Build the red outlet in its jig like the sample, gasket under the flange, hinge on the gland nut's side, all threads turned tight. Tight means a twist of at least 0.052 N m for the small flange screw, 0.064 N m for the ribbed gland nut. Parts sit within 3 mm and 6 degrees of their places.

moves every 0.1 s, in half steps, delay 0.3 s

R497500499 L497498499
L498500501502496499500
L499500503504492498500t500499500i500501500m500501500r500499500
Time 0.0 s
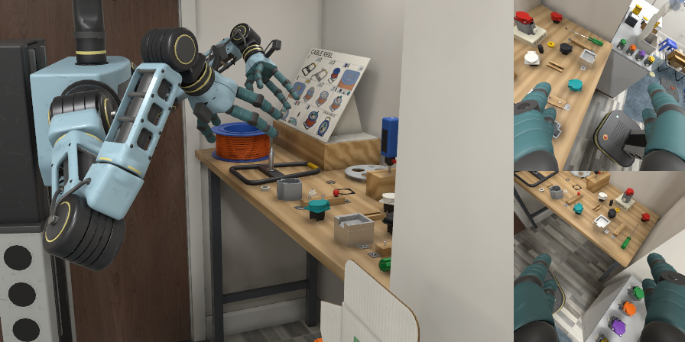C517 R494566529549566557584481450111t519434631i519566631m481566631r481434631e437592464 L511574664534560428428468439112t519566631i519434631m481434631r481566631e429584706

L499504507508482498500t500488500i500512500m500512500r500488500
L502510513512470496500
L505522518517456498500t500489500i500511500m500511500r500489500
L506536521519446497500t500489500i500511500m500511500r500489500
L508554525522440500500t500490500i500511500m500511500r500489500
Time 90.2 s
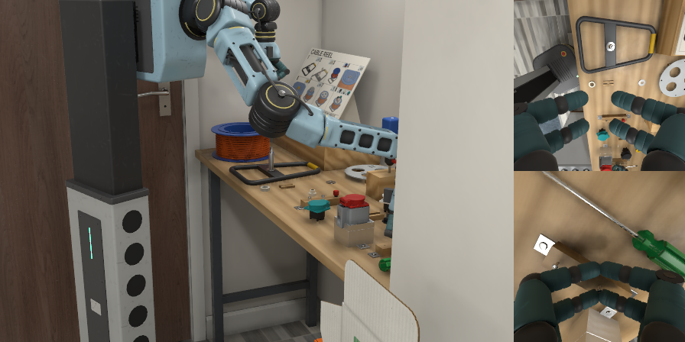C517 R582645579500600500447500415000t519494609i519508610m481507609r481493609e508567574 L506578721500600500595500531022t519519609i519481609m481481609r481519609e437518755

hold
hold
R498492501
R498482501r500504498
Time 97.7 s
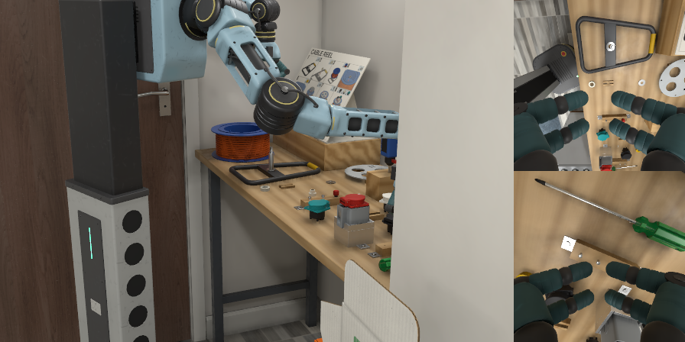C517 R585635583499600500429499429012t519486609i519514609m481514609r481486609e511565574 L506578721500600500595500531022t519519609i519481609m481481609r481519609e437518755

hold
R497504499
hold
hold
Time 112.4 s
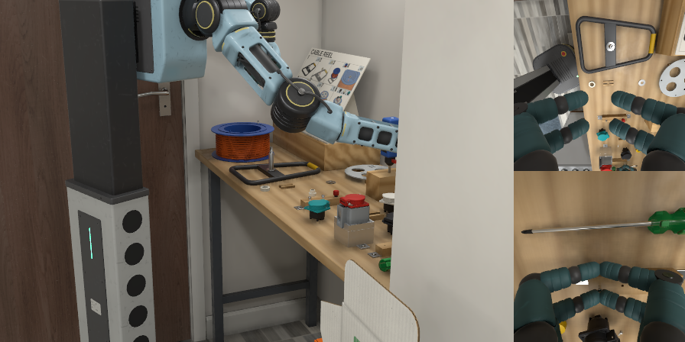C517 R593644583500600500407500464000t519494609i519507609m481506609r481494609e520567584 L506578721500600500595500531022t519519609i519481609m481481609r481519609e437518755

R490464503
R482446505t500501499i500498498m500498498r500502498
R467424510501500502500
R452410515
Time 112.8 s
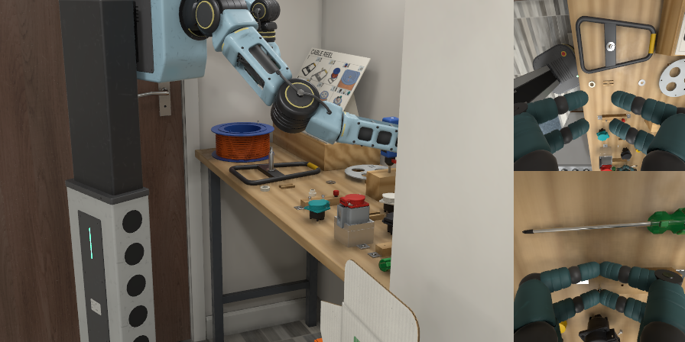C517 R593644583500600500407500464000t519494609i519507609m481506609r481494609e519567584 L506578721500600500595500531022t519519609i519481609m481481609r481519609e437518755

R432404521502500504500e442504456
R416406525503500505500
R404418528
R398430529504500507500t500501499e431496456
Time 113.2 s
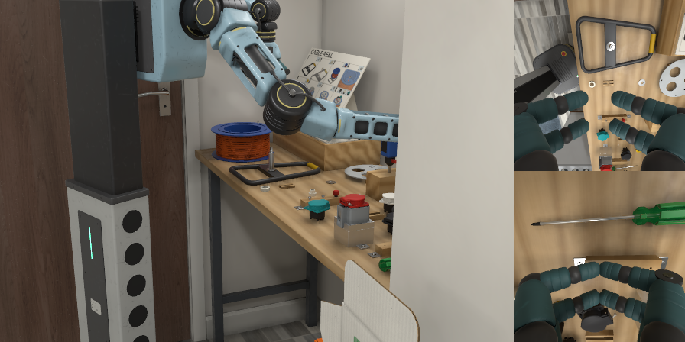C517 R590634584500600500407500464000t519494609i519507609m481506609r481494609e514567578 L506578721500600500595500531022t519519609i519481609m481481609r481519609e437518755

R400454528e435494461
R410476525502500508500e443496471
R430502522m500499499r500501499
R454520515i500499499
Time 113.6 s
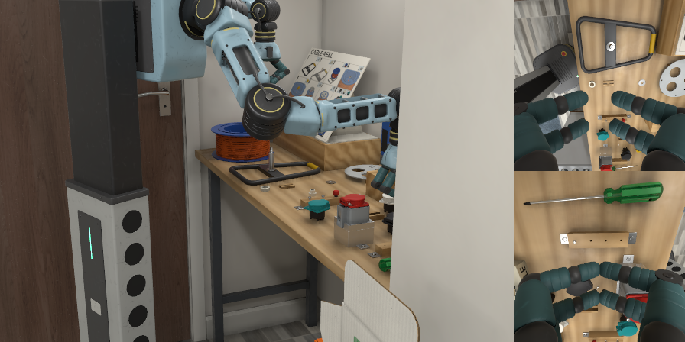C517 R579622588499600501407499464000t519494609i519507609m481506609r481494609e503568572 L506578721500600500595500531022t519519609i519481609m481481609r481519609e437518755

R473528509502500504500
R487526505
hold
hold
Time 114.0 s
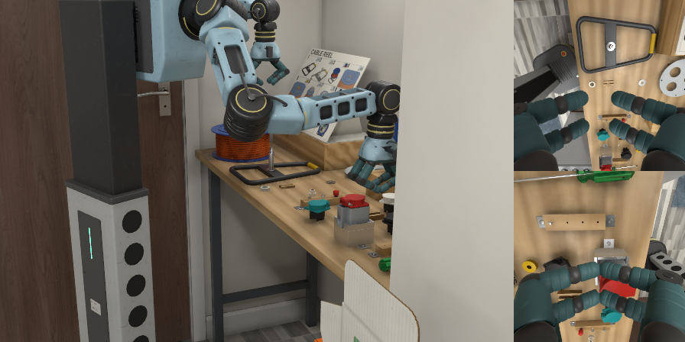C517 R565619592496600501407497464000t519494609i519507609m481507609r481493609e494568568 L506578721500600500595500531022t519519609i519481609m481481609r481519609e437518755

hold
Rm500498499
hold
R497498499
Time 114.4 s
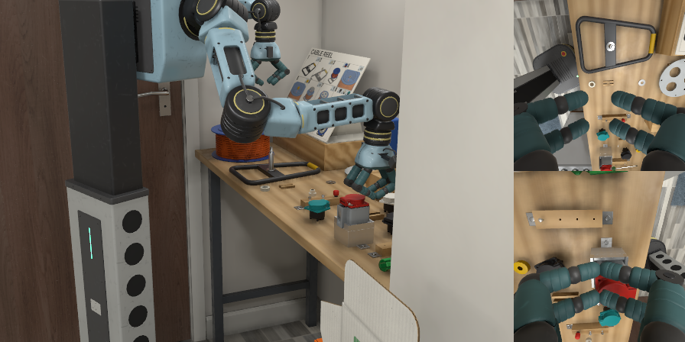C517 R564623592495600502407496464000t519494609i519507609m481507609r481493609e493568568 L506578721500600500595500531022t519519609i519481609m481481609r481519609e437518755

hold
R497494499
R496488500499498498500
R493480499498492492500t500497500i500502499m500502499r500499499
R490476498495484485500t500492500i500507500m500508500r500493500
R485478496492472475500t500488500i500511500m500511500r500489500
R481482494490464467500
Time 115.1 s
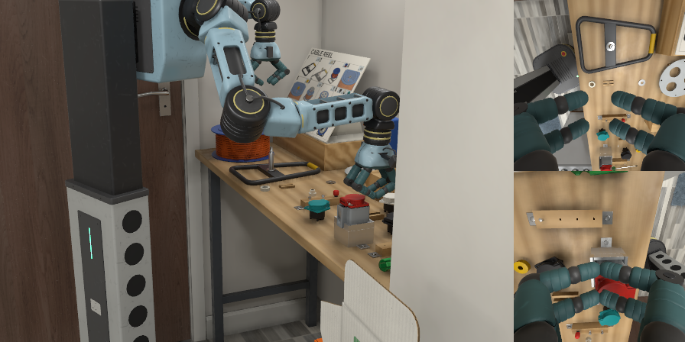C517 R564622592495600502407496463000t519494609i519507609m481507609r481493609e493568568 L506578721500600500595500531022t519519609i519481609m481481609r481519609e437518755

R476486492491456460500i500506500
R475490490491452455500i500502500
R473492491494448454500
R473492491496448453500t500501500e384476496
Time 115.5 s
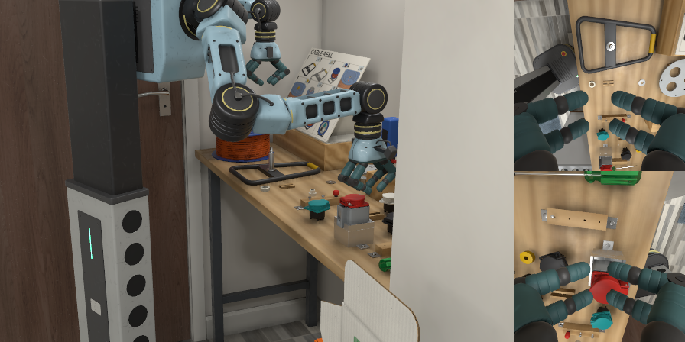C517 R563619591508600498413506451018t519483609i519517609m481516609r481484609e488567566 L506578721500600500595500531022t519519609i519481609m481481609r481519609e437518755

R472492489501448453500i500499500m500499500r500501500e376486516
R471494488504448451500e373496537
R473494487507448452500e378502551
R473496487511448450500e390500553
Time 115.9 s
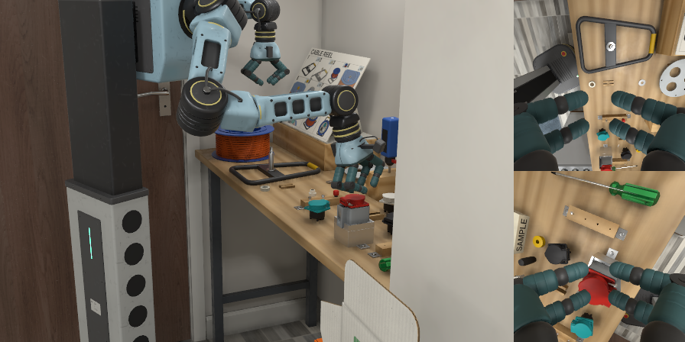C517 R559618590532595501433523429019t519482609i519518609m481518609r481482609e472563563 L506578721500600500595500531022t519519609i519481609m481481609r481519609e437518755

R472498485513448451500e411496550
R474500484516450452500e431500546
R475498481519450454500e454510546
R478498482522450455500e478528549
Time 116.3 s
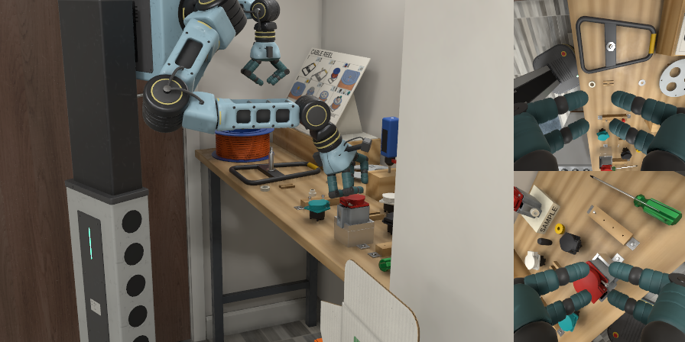C517 R556617589552583517463540416018t519483609i519517609m481517609r481483609e454563569 L506578721500600500595500531022t519519609i519481609m481481609r481519609e438518755

R481498485524452459500e498534541
R483498488523456461500
R487496493520466468500
R491496496515474477500
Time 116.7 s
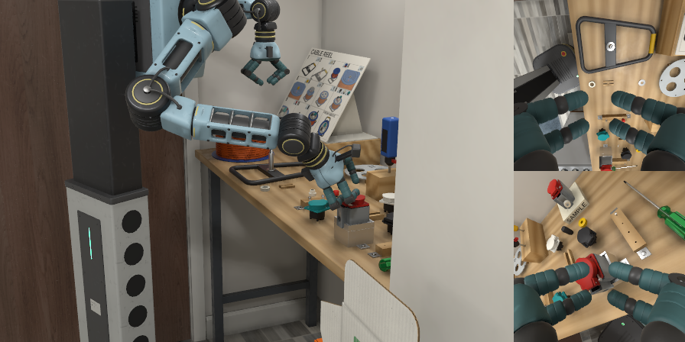C517 R553617587562567540497554416018t519483609i519517609m481517609r481483609e445564576 L506578721500600500595500531022t519519609i519481609m481481609r481519609e438518755

hold
hold
hold
hold
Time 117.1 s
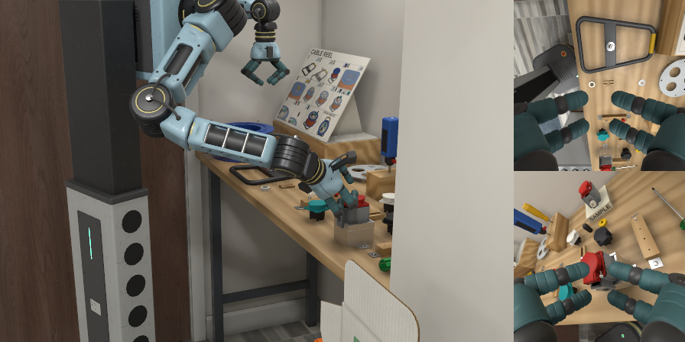C517 R551617586563552558521561423018t519483609i519517609m481517609r481483609e446568579 L506578721500600500595500531022t519519609i519481609m481481609r481519609e438518755

hold
R497500499505502502500t500501500i500499500r500501500
R497504499511506504500i500497499m500498499r500503499
R497508499522514509500t500503500i500497500m500497500r500503500
R499512498531520513500t500501500i500498499m500498499r500502499
R500514500540526518500t500502501i500499501m500499501r500501501
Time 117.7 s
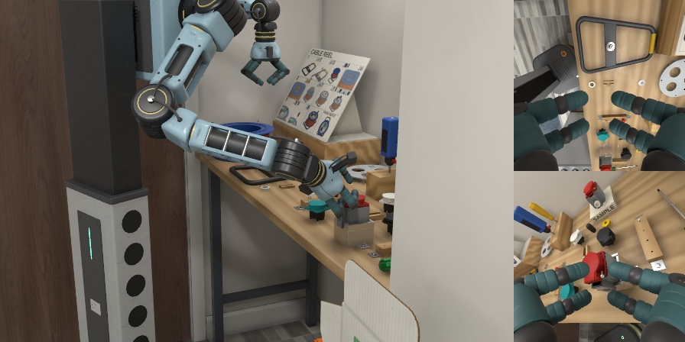C517 R551617586562550560523561424017t519483609i519517609m481517609r481483609e448569579 L506578721500600500595500531022t519519609i519481609m481481609r481519609e438518755

R500516500546528519500t500501499i500498499m500498499r500502499
R500516500548530520500t500500501i500501501m500501501r500500501
R500516500550530519500t500501500i500500501m500500501
R500516500551532521500m500500501
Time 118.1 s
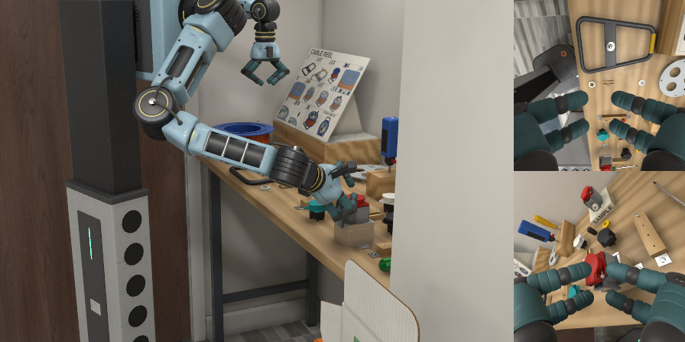C517 R551618586565546561513573432013t519485609i519514608m481515608r481486608e448570581 L506578721500600500595500531022t519519609i519481609m481481609r481519609e438518755

R498516501548532520500
R501516502546530519500
R501516502543526519500
R504514504534520514500
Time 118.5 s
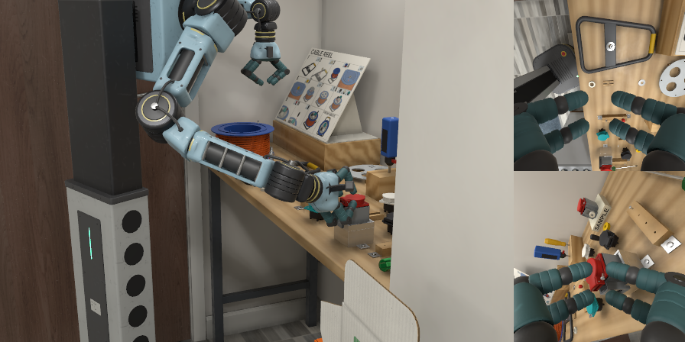C517 R552620586569538561497587450012t519486609i519514609m481514609r481486609e449573583 L506578721500600500595500531022t519519609i519481609m481481609r481519609e438518755

R508514507522514509500
R509510509512508505500
R509508509
R505504506
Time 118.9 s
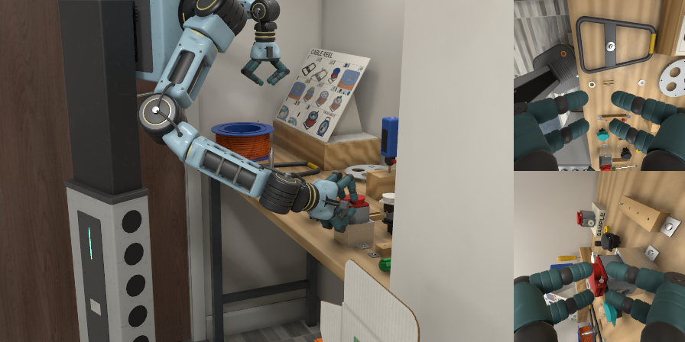C517 R552623586575531559481595474011t519486609i519514609m481514609r481486609e449575586 L506578721500600500595500531022t519519609i519481609m481481609r481519609e438518755

R503502505
hold
hold
hold
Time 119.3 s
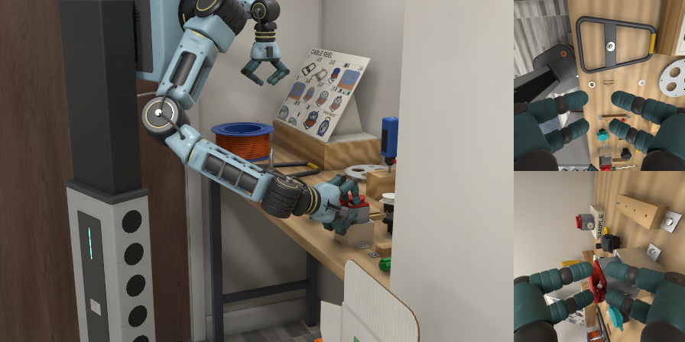C517 R554625587577529557477596482011t519486609i519514609m481514609r481486609e451576587 L506578721500600500595500531022t519519609i519481609m481481609r481519609e438518755

R500498500
R501500502
R504500503
R505502506
R505502506
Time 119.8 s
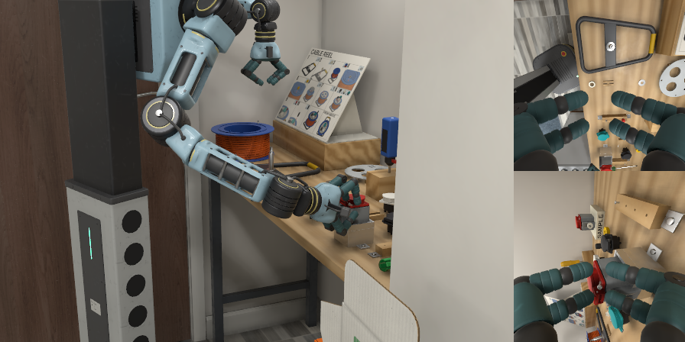C517 R555625588577529557477596482011t519486609i519514609m481514609r481486609e451576587 L506578721500600500595500531022t519519609i519481609m481481609r481519609e438518755

R504502504
R504500503
hold
hold
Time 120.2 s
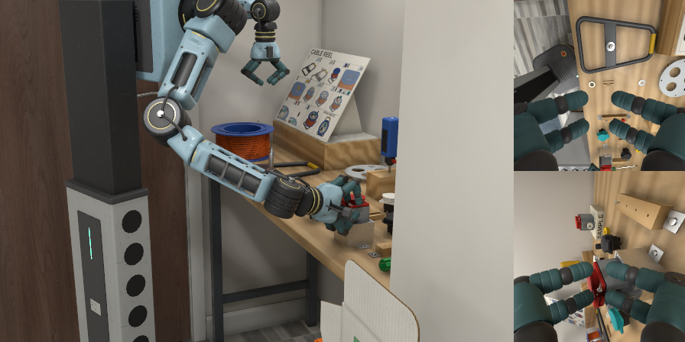C517 R555625588577529557477596482011t519486609i519514609m481514609r481486609e451576587 L506578721500600500595500531022t519519609i519481609m481481609r481519609e438518755

hold
hold
Rt500505500i500495500m500495500r500505500
hold
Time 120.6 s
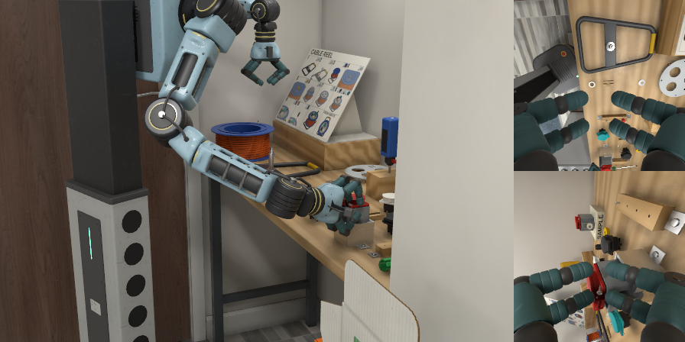C517 R556626589577529557477596482011t519486609i519514609m481514609r481486609e452577587 L506578721500600500595500531022t519519609i519481609m481481609r481519609e438518755

Rt500505500i500495500m500495500r500505500
Rt500505500i500495500m500495500r500505500
Rt500505500i500495500m500495500r500505500
Rt500501500i500499499m500499499r500501499
Rt500502499i500496498m500497498r500503498
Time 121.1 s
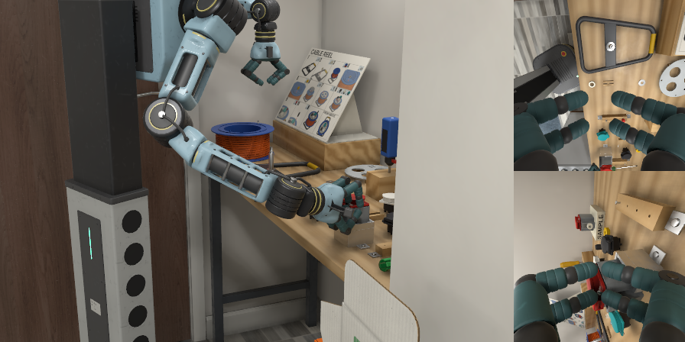C517 R556626589577529557477596482001t519491609i519509609m481509609r481491609e452577587 L506578721500600500595500531022t519519609i519481609m481481609r481519609e438518755

hold
Rt500502498i500495497m500496498r500504498
Rt500501499i500497498m500497499r500503499
hold
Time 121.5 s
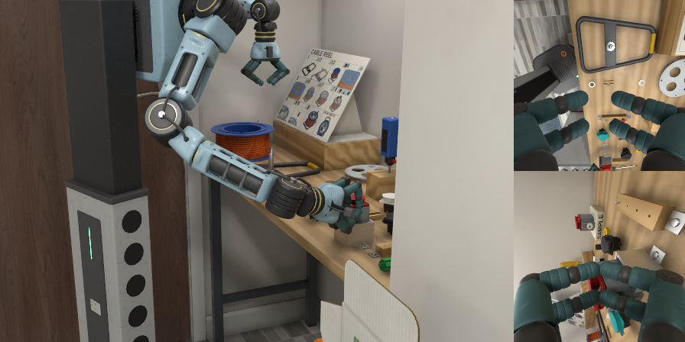C517 R556626589577529557477596482000t519494609i519507609m481507609r481493609e452577587 L506578721500600500595500531022t519519609i519481609m481481609r481519609e438518755

Rr500503498
Rt500502499
hold
Rt500501499i500498498
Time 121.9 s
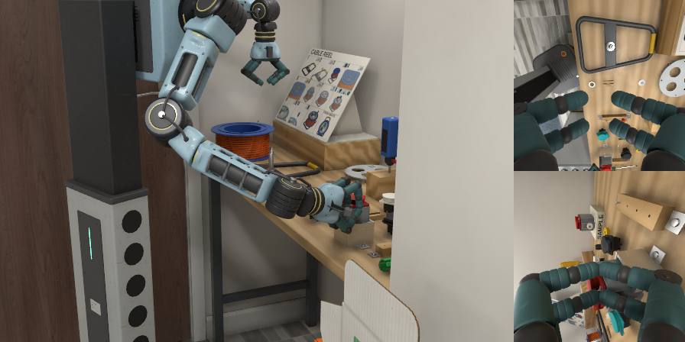C517 R556626589577529557477596482000t519494609i519506609m481507609r481493609e452577587 L506578721500600500595500531022t519519609i519481609m481481609r481519609e438518755

hold
hold
R496498500
hold
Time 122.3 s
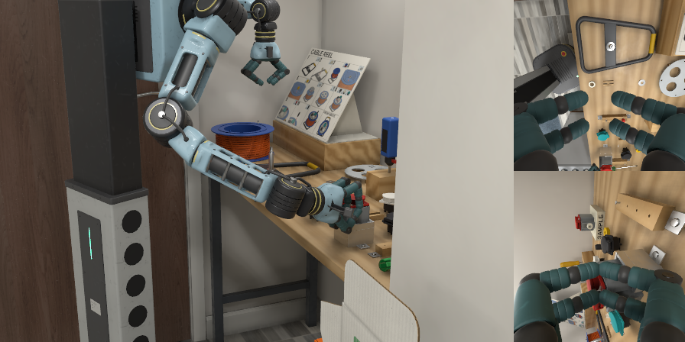C517 R556626589577529557477596482000t519494609i519507609m481507609r481493609e452577587 L506578721500600500595500531022t519519609i519481609m481481609r481519609e438518755

R495496498
R494494496
R491490496i500499498
R491488496t500500499
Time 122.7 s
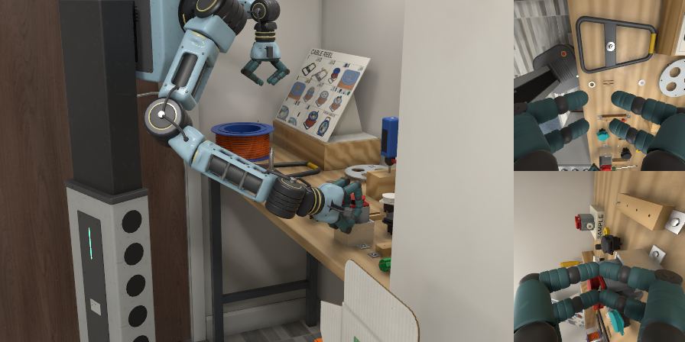C517 R556626589577529557477596482000t519494609i519507609m481507609r481493609e452576587 L506578721500600500595500531022t519519609i519481609m481481609r481519609e438518755

R491488496
R494490496i500498499
Rt500501500
hold
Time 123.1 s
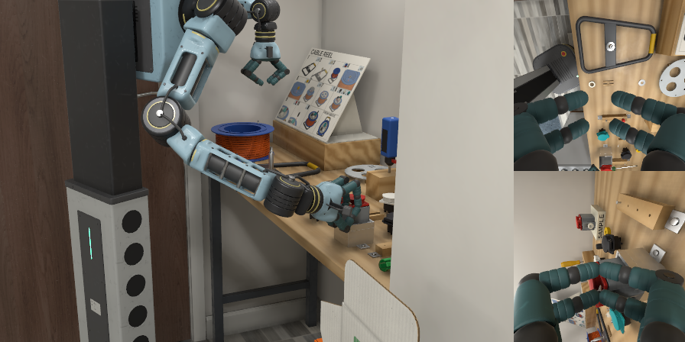C517 R555624588577529557477596482000t519494608i519507608m481507609r481493609e451576587 L506578721500600500595500531022t519519609i519481609m481481609r481519609e438518755

hold
R496494497
R496490497499502503500
R497486495494504510500
R498484496487508518500
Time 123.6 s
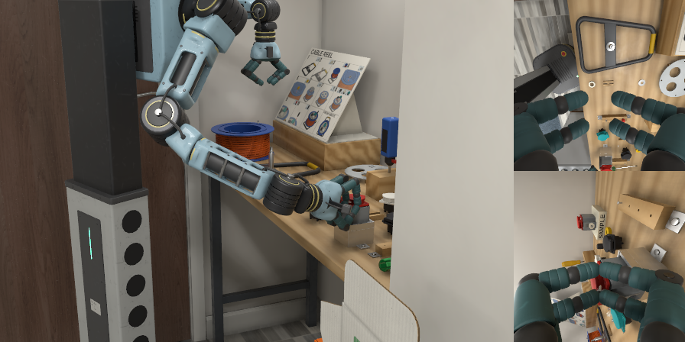C517 R555624588577529557477596482000t519493609i519507609m481507609r481493609e450575587 L506578721500600500595500531022t519519609i519481609m481481609r481519609e438518755

R496484497480512528500
R496484502477514534500e469454460
R496486502474516538500e475458463
R497486504475518539500e485472474
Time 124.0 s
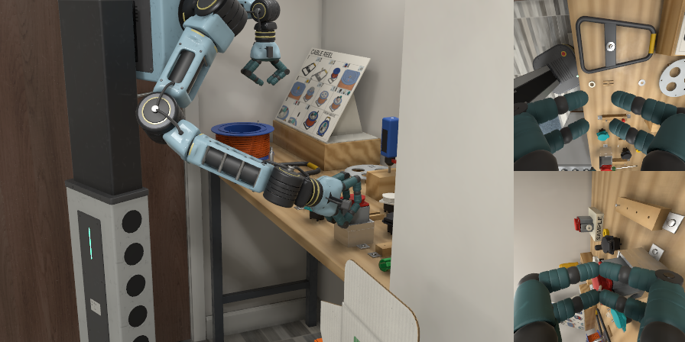C517 R555622587576536554471593479000t519494609i519507609m481507609r481493609e449574585 L506578721500600500595500531022t519519609i519481609m481481609r481519609e438518755

R499486503475518539500e495490491
R499488503476518541500e505508506
R500490500475520544500e518516504
R500492500475520544500e529516495
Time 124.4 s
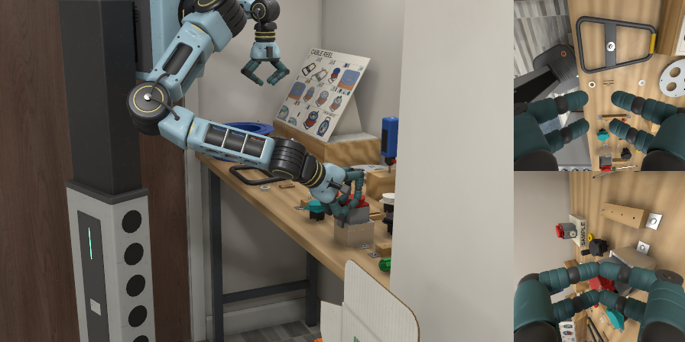C517 R555621587570557542451582471000t519494609i519507609m481507609r481493609e444567580 L506578721500600500595500531022t519519609i519481609m481481609r481519609e438518755

R501492497476520546500e540514482
R501492497478520545500
R501492497479520547500
R500494500481520547500
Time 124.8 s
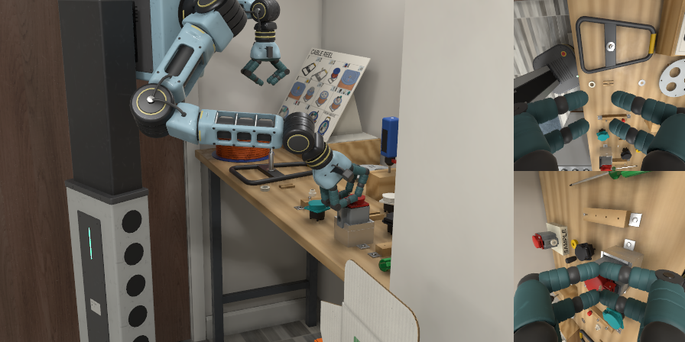C517 R555620588558576528431565467000t519494609i519507609m481507609r481493609e446569580 L506578721500600500595500531022t519519609i519481609m481481609r481519609e438518755

R501494502481520547500i500498499
R500496500483520547500e591500458
R500498500485516541500
R500504500487514536500
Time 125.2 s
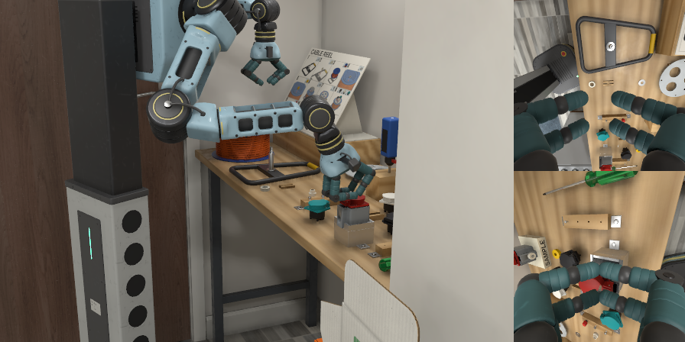C517 R555620588540591514415542469000t519494609i519507609m481507609r481493609e455571576 L506578721500600500595500531022t519519609i519481609m481481609r481519609e438518755

R499510503493510526500
R499516503495506516500
R497514504
hold
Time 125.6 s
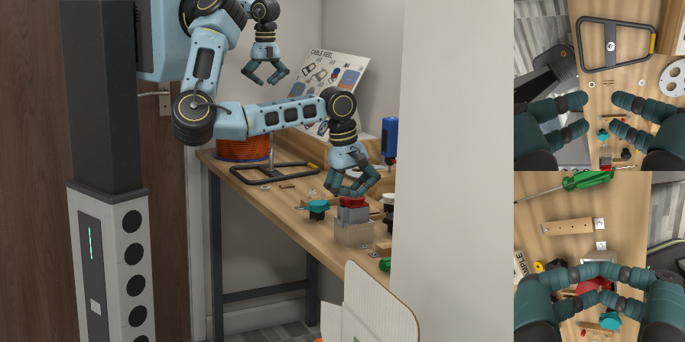C517 R555620588520598504405520474000t519494609i519507609m481507609r481493609e467571571 L506578721500600500595500531022t519519609i519481609m481481609r481519609e438518755

hold
R497500499
hold
hold
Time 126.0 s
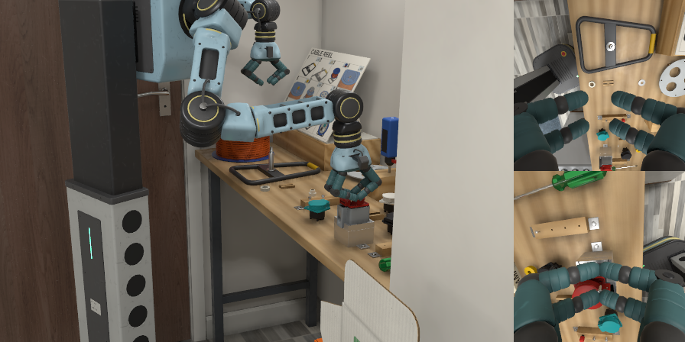C517 R555622588515599502404515476000t519494609i519507609m481507609r481493609e471571570 L506578721500600500595500531022t519519609i519481609m481481609r481519609e437518755

R498500501
R498502501
R498504501
R497506499t500502499
R497506499i500497498
R497506499
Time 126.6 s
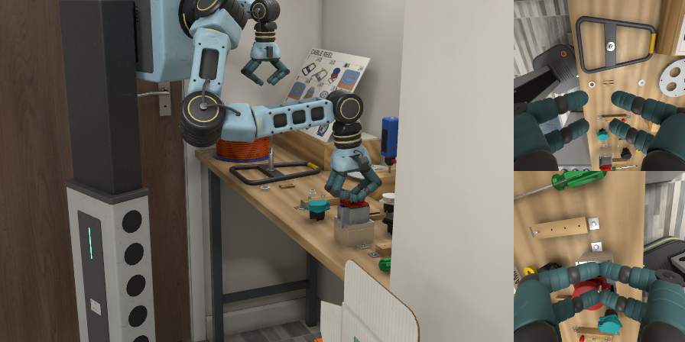C517 R555623588515599502404515476000t519494609i519507609m481507609r481493609e472571570 L506578721500600500595500531022t519519609i519481609m481481609r481519609e438518755

Ri500498499
Rt500501500
hold
hold
